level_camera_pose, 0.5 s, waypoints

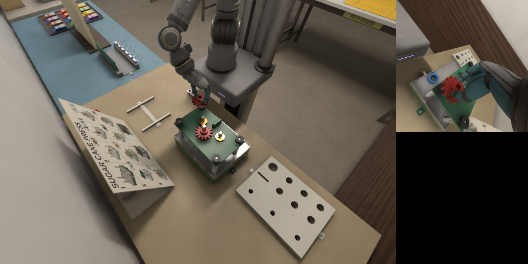R 6 485 471, -1 100 1, 81 1 -58, 21, tips 13 21 104, 18 55 106, 4 54 105. Base. Camera 718, 0 83 55, 100 1 0
R502621368499600501581501442021t500500500i500500500m500500500 B500500500

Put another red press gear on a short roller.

R518619338499600500576501436006t502517495i499488496m500496498
